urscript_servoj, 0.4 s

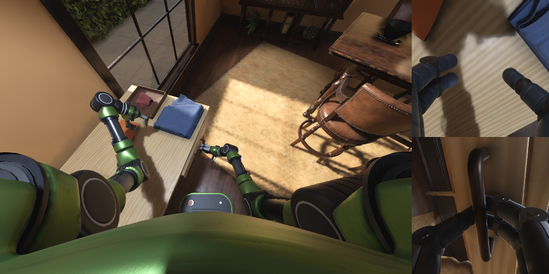R joints -12 -1 70 37 -55 -75, 484 39 724, 33 91 -25, 9 24 97, 0, tips 0 -5 143, 12 2 143, -12 2 143. L joints 28 21 96 45 -115 102, 540 390 936, 0 0 -100, 34 -94 0, 50, tips 0 34 145, 12 -33 147, -12 -33 147. Torso joints 638. Base. Head 0 62. Camera 99 2 1625, 47 0 -88, 0 -100 0
servoj([-0.2131, -0.0095, 1.2246, 0.6402, -0.9589, -1.3164]) # right
rq_move(255) # right
set_thumb([0.000, -0.005, 0.143]) # right
set_index([0.012, 0.002, 0.143]) # right
set_middle([-0.012, 0.002, 0.143]) # right
servoj([0.4966, 0.3644, 1.6670, 0.7820, -2.0101, 1.7810]) # left
rq_move(155) # left
set_thumb([0.000, 0.034, 0.145]) # left
set_index([0.012, -0.033, 0.147]) # left
set_middle([-0.012, -0.033, 0.147]) # left
set_torso([0.638])
set_base([0.000, 0.000, 0.0000])
set_head([-0.0017, 1.0821])

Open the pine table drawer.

servoj([-0.0924, -0.0737, 1.2970, 0.6531, -1.0331, -1.4178]) # right
set_thumb([0.000, 0.011, 0.134]) # right
set_index([0.012, -0.007, 0.138]) # right
set_middle([-0.012, -0.008, 0.138]) # right
servoj([0.4968, 0.3635, 1.6682, 0.7820, -2.0101, 1.7808]) # left
rq_move(154) # left
set_base([0.000, 0.000, -0.0003])
